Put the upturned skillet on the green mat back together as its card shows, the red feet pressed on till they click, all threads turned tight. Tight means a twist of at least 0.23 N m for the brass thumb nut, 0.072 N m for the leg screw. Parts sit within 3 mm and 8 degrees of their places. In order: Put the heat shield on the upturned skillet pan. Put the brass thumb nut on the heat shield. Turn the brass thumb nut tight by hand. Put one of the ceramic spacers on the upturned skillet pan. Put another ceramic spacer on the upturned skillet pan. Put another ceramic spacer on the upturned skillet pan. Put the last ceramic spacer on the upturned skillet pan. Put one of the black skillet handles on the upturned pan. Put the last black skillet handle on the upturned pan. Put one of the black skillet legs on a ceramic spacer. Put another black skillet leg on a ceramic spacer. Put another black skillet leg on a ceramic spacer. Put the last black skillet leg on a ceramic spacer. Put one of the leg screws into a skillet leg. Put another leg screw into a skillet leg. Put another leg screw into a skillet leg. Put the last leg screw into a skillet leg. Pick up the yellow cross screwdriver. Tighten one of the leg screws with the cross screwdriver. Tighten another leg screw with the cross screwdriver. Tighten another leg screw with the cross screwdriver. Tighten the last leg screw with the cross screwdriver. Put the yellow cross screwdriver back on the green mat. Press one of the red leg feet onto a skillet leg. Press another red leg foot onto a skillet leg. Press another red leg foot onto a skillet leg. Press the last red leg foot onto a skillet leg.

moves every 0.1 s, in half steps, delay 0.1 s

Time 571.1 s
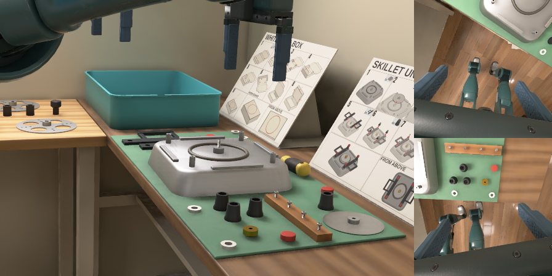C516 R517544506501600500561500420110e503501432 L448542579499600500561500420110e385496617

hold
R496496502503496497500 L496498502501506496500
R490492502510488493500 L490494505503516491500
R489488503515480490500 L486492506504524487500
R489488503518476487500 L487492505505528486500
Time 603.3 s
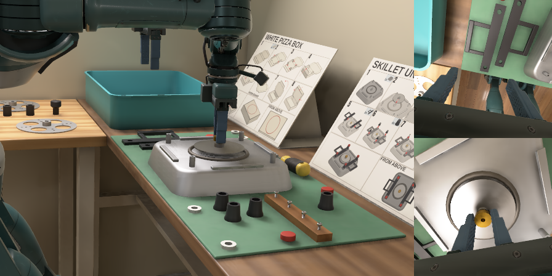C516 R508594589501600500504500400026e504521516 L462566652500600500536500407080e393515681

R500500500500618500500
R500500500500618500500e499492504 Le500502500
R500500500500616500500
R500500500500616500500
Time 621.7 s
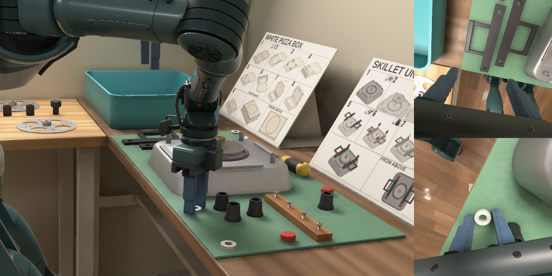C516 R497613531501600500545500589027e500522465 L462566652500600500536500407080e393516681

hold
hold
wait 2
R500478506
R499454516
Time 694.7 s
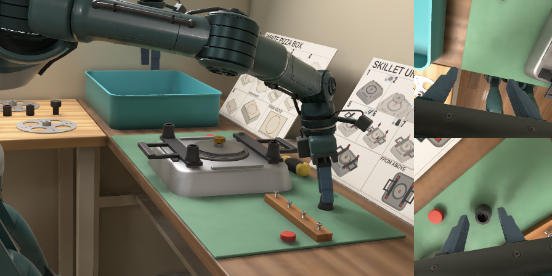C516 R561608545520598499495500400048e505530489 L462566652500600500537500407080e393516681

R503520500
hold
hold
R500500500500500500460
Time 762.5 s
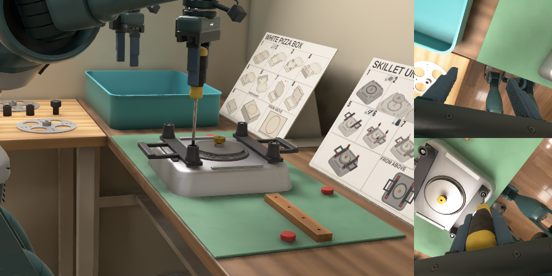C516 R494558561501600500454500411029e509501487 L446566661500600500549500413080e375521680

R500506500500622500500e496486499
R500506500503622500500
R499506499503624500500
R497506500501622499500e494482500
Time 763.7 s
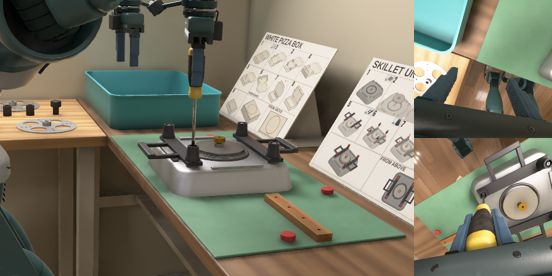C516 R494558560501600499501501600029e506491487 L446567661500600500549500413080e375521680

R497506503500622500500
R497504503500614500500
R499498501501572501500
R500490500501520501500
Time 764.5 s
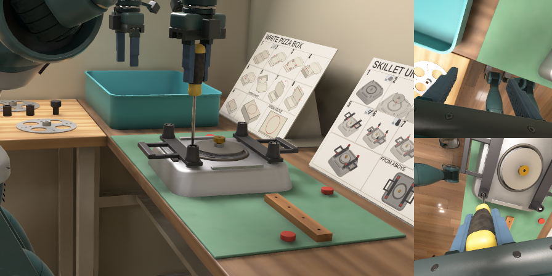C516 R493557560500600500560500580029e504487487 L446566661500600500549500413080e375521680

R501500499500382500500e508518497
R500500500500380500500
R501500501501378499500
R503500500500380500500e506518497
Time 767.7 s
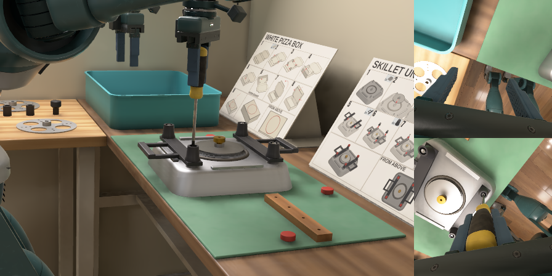C516 R494558561501600500454500411029e509502487 L446567661500600500549500413080e375521680

R500506500500624500500e497486497
R500506500503622500500
R499506499503622500500
R500506500501622499500e494484497
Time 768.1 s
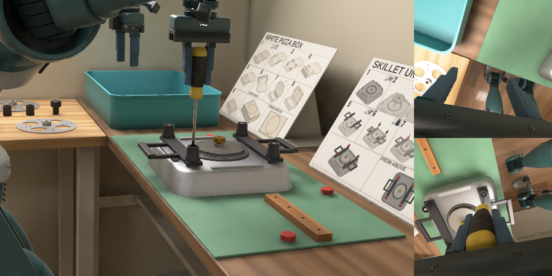C516 R494559560501600500402501479029e508499487 L446566661500600500549500413080e375521680

R499506501500622500500
R499506501500622500500
R499506501503622500500e494484497
R499506501503622500500
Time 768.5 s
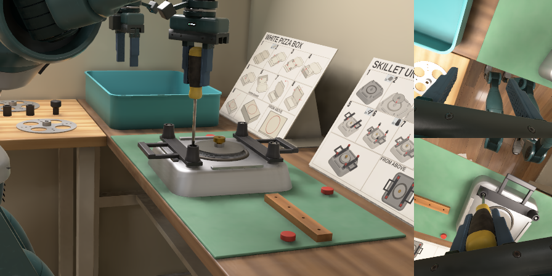C516 R494559560501600499423501563029e507496487 L446567661500600500549500413080e375521680

R499506501501622501500
R499506501501622501500e493482502
R499506501501624501500
R499506501500622500500
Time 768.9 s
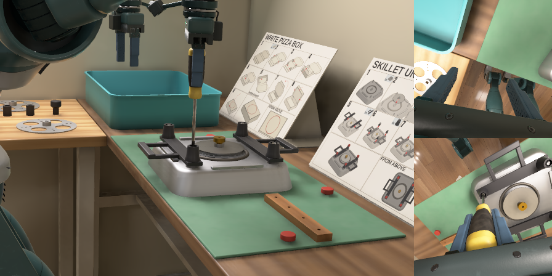C516 R494559560501600500501500600029e506492487 L446566661500600500549500413080e375521680

R497506503500622500500
R499504501501614501500e490478502
R499498501501572501500
R499490501501520501500
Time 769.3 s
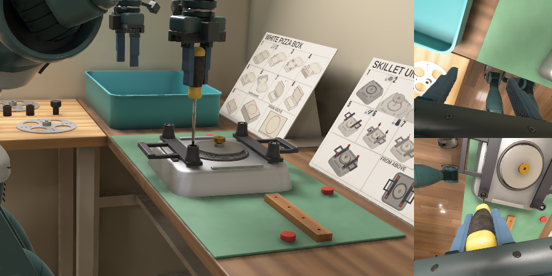C516 R493559560501600499577500564029e504488488 L446567661500600500549500413080e375521680

R499490501501456501500
R500496500501408501500
R503500497500386500500
R501500499500380500500e507518498
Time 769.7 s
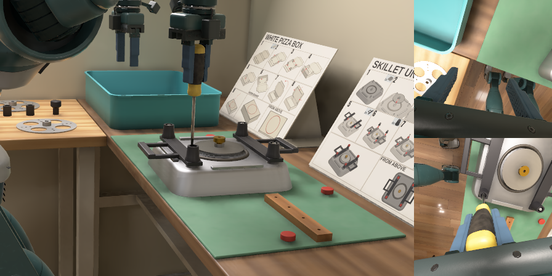C516 R493557561500600500561500580029e505489487 L446566661500600500549500413080e375521680

R501500499500378500500
R503500500501380499500
R503500500501382499500
R500500500500380500500e506514500
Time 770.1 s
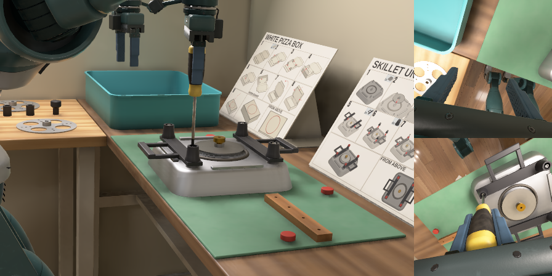C516 R494557560500600500476500597029e506494486 L446566661500600500549500413080e375521680

R500500500500380500500
R500500500500378500500
R500500500500380500500
R501500501500382500500e504512498
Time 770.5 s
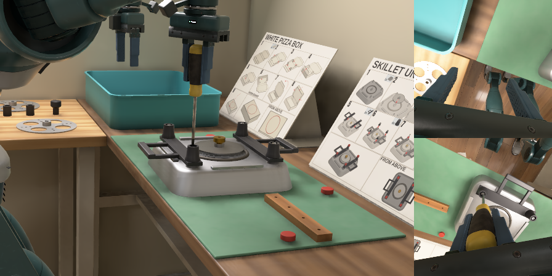C516 R494557560501600500409500542029e508498486 L446566661500600500549500413080e375521680

R501500501500380500500
R501500501500380500500
R500500500500380500500e503510500
R500500500500380500500
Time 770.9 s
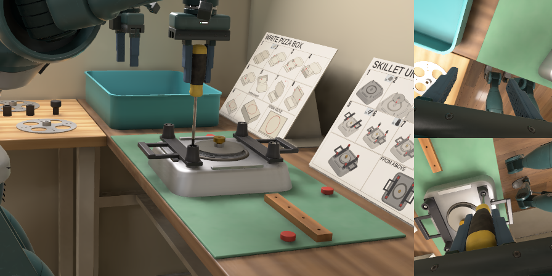C516 R494557561501600500410501456029e509501486 L446567661500600500549500413080e375521680

R499500501500380500500
R499500501500380500500
R500500503500380500500e504512501
R500502500500380500500
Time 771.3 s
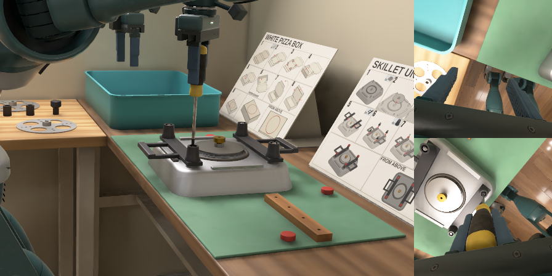C516 R494557561501600500478501402029e510504487 L446566661500600500549500413080e375521680

R500502500500380500500
R499502499500388500500e501510501
R500506500500430500500
R499510501500482500500
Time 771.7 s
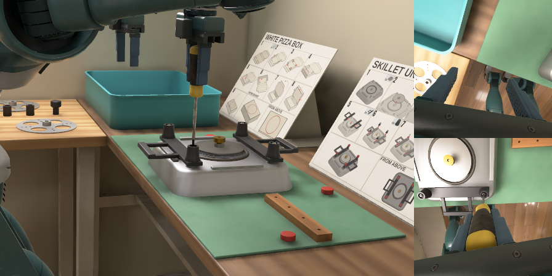C516 R494558561500600501560500420029e510507487 L447567661500600500549500413080e375521680

R499508501500544500500
R500508500500584500500
R500506500501566501500
R500506500501528501500
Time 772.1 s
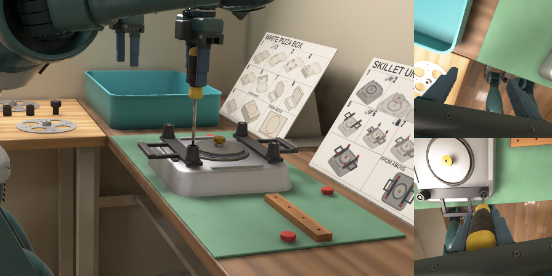C516 R494559561501600500543499410029e510507487 L446566661500600500549500413080e375521680

hold
hold
R500506500500550500500e498492496
R500506500500600500500
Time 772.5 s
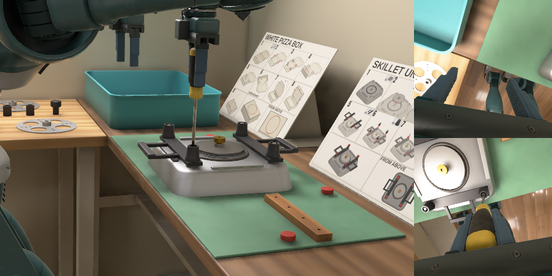C516 R494559561501600500532500405029e510506487 L446567661500600500549500413080e375521680

R500506500500620500500
R500506500501620501500e497488494
R500506500503620500500
R500506500503622500500
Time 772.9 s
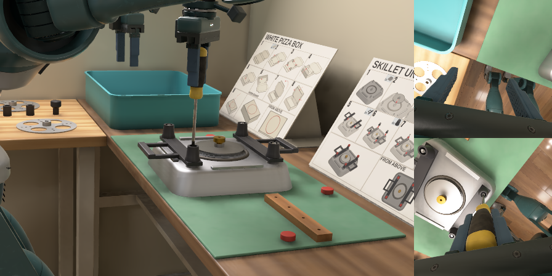C516 R494559561501600500455500411029e510504487 L446566661500600500549500413080e375521680

R500506500501622501500e496488496
R500506500501624501500
R499506501500622500500
R497506500500622500500e496484499
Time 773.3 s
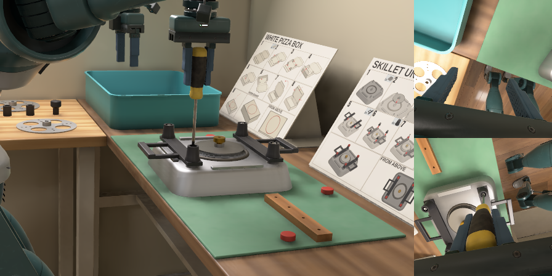C516 R494559560501600500402501479029e509501486 L446567661500600500549500413080e375521680

R499506499503622500500
R497506500503622500500
R499506501501622501500
R499506501501622501500e493482504
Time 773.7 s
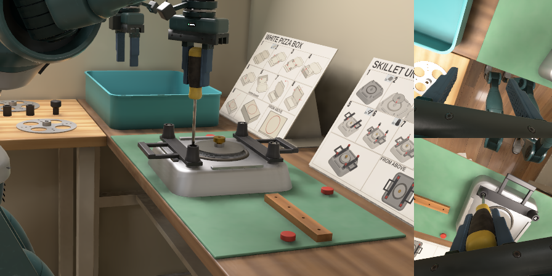C516 R494559560501600500422501563029e508498486 L446566661500600500549500413080e375521680

R499506501501622501500
R499506501501622501500
R497506503501624501500
R497506503501622501500e493480504
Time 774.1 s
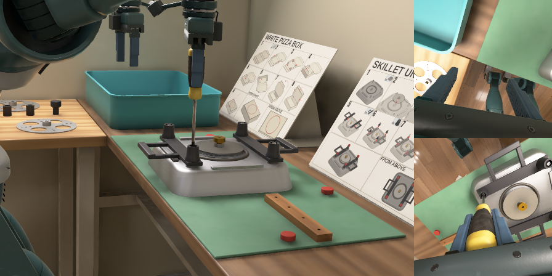C516 R493559560501600500501500600029e507494487 L446566661500600500549500413080e375521680

R499506504501622501500
R500504503501614501500
R500496503501572501500
R499490501501518501500
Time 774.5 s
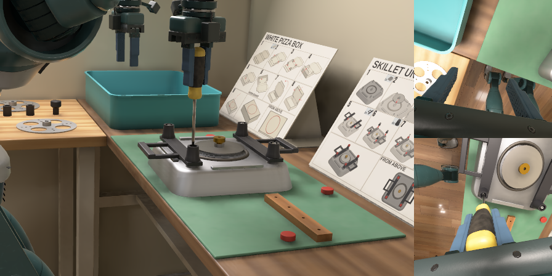C516 R493559560501600499577500564029e505490488 L446567661500600500549500413080e375521680

R499490501501456501500
R500496500500408500500e504512496
R501502499500386500500
R501500499500380500500
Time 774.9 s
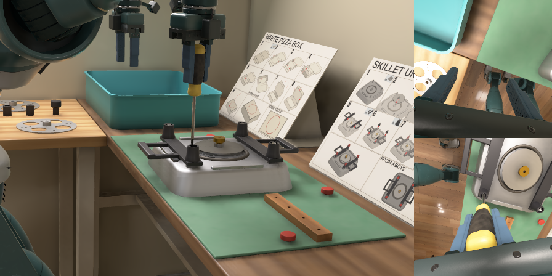C516 R493557561500600500560500580029e505491487 L446567661500600500549500413080e375521680

R501500499500378500500e507516498
R501500499501380499500
R500500500501380499500
R501500499500380500500
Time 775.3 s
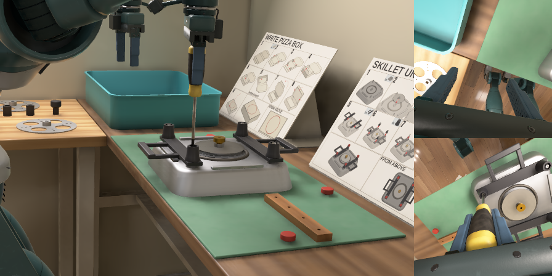C516 R493558560501600500475500597029e507495486 L446566661500600500549500413080e375521680

R501500499500380500500e504516501
R501500501500380500500
R501500501500380500500e504512501
R501500501500380500500
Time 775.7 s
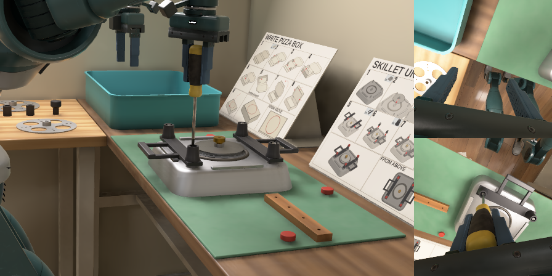C516 R494558560501600500409501541029e508499486 L446566661500600500549500413080e375521680

R500500500500380500500
R500500500500380500500e503512500
R501500501500380500500
R501500501500380500500
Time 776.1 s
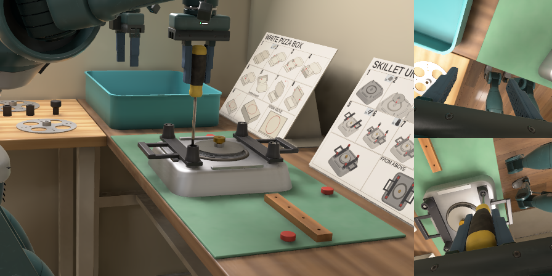C516 R494558560501600500411501455029e509502486 L446567661500600500549500413080e375521680

R499500501500380500500
R499500501500380500500e503510503
R499500501500378500500
R499502501500382500500
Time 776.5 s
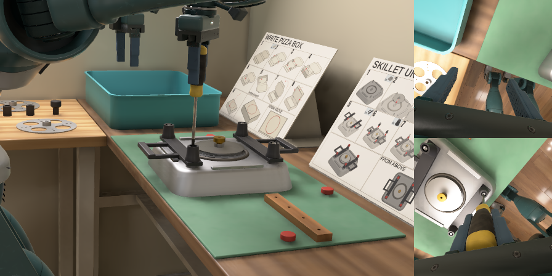C516 R494558561501600501479501402029e510505487 L447566661500600500549500413080e375521680

R500502500500380500500e501508501
R499502499500388500500
R499506499500428500500
R500510500500482500500
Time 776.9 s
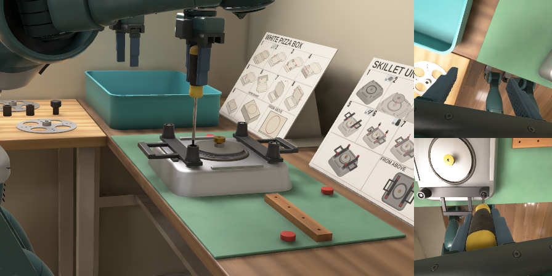C516 R494558561500600501561500421029e510507487 L446567661500600500549500413080e375521680

R500508503500544500500
R501508501500586500500
R500506500501566501500
R500506500501528501500
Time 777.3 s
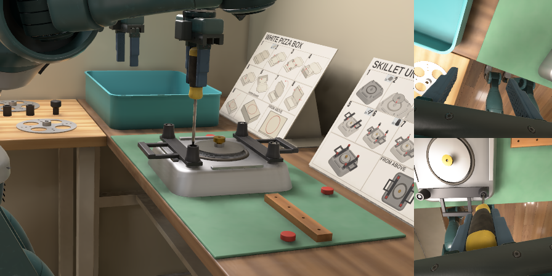C516 R494559561501600500544499410029e511508487 L446566661500600500549500413080e375521680

hold
hold
R500506500501546501500e497492497
R500506500501592501500
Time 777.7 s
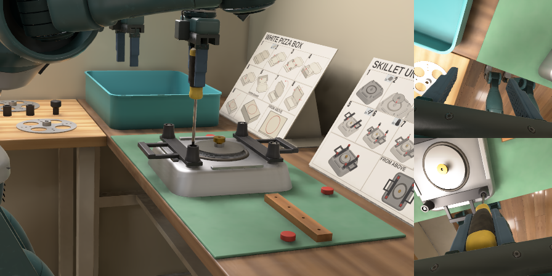C516 R494559561501600500533500406029e511507487 L446567661500600500549500413080e375521680

R500506500500608500500
R500506500500610500500
R500506500501610501500e497488494
R500506500503612500500
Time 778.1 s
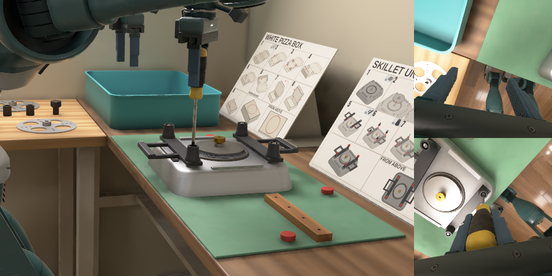C516 R494559561501600500462500407029e510505487 L446567661500600500549500413080e375521680

R500506500503612500500
R500506500501612501500
R500506500501610501500e496488499
R500506500501612501500
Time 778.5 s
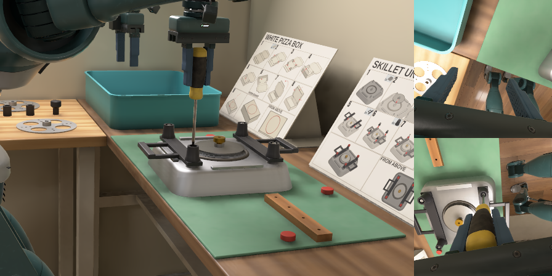C516 R494559560501600500407501464029e509503487 L446567661500600500549500413080e375521680

R497506500500612500500
R497506500500612500500
R499506501501612501500e496486499
R499506501501612501500
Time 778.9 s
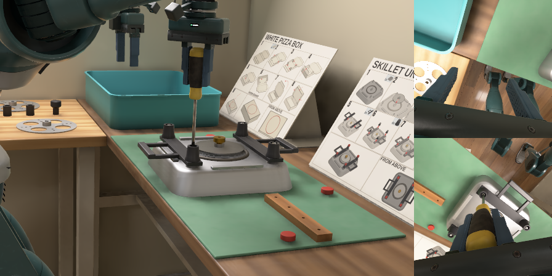C516 R494559560501600499410501543029e509500487 L446567661500600500549500413080e375521680

R499506501501612501500
R499506501501610501500
R499506501501610501500e493484499
R497506503500612500500
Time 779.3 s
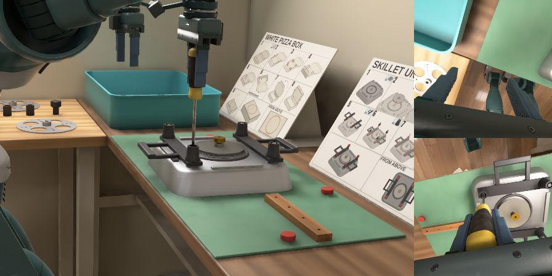C516 R494559560501600499469501595029e508497487 L446567661500600500549500413080e375521680

R497506503500612500500
R499506501501612501500
R499506501503612500500e494484497
R499504501501602501500
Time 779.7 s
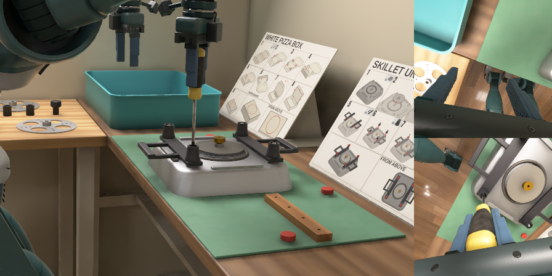C516 R493559560501600499549500587029e506494487 L446566661500600500549500413080e375521680

R500498503501564501500
R499490501501518501500
R499490501501458501500
R500496500501406501500
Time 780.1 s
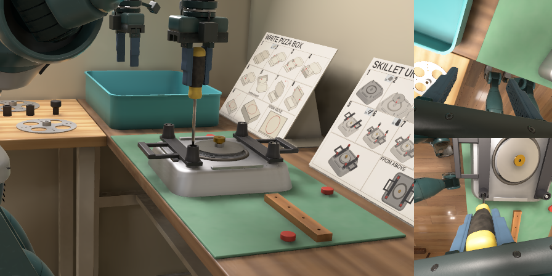C516 R493558561501600500583500556029e505491487 L447567661500600500549500413080e375521680

R501500499500384500500e507516496
R501500499501380499500
R501500499501380499500
R501500499500380500500e504514501
